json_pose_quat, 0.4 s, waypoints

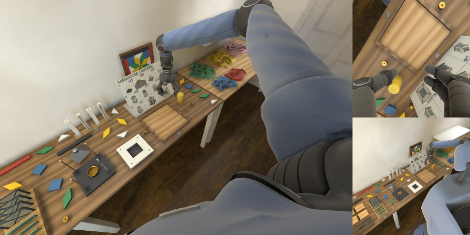R 888 -311 179, -1 0 -100, 59 81 0, 65, tips 0 -44 176, 15 43 178, -15 43 178. Base. Camera 129 -38 885, 58 -26 -77, -40 -91 0
{"arm": {"position": [0.888, -0.311, 0.179], "rotation": [0.005, -0.310, -0.951, 0.001], "gripper": 0.065, "thumb": [0.000, -0.044, 0.176], "index": [0.015, 0.043, 0.178], "middle": [-0.015, 0.043, 0.178]}, "base": [0.000, 0.000, 0.000]}

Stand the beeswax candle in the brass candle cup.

{"arm": {"position": [0.951, -0.442, 0.140], "rotation": [0.000, -0.398, -0.917, 0.005], "thumb": [0.000, -0.045, 0.176], "index": [0.015, 0.044, 0.178], "middle": [-0.015, 0.044, 0.178]}}
